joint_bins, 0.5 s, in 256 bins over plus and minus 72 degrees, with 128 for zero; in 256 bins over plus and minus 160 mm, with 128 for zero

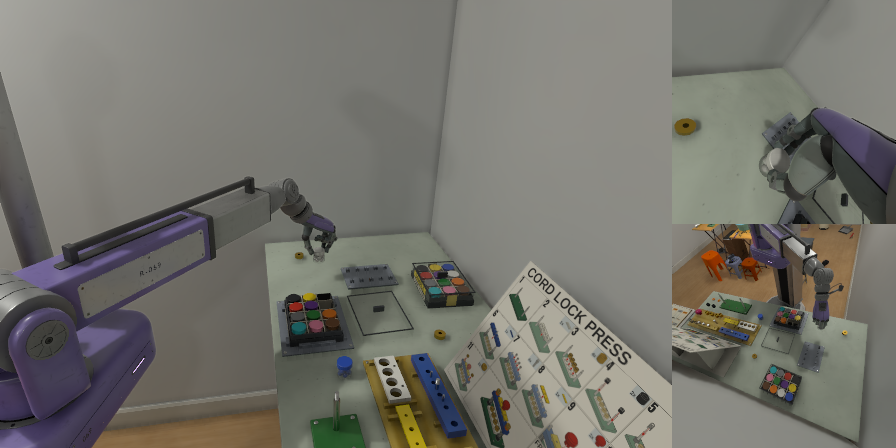R joints -67 88 176 -22 -57 39, 389 683 907, 0 1 -100, 82 57 1, 28, tips 15 22 122, 24 64 123, 6 66 123, -8 29 69, -16 30 59. Torso joints 632. Base. Camera 574 -462 1539, -11 90 -43, 99 13 1

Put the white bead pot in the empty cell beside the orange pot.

147 127 57 163 139 67 37 128 128 128 128 128 128 128 128 128 128 128 126 128 128 127 128 128 128 128
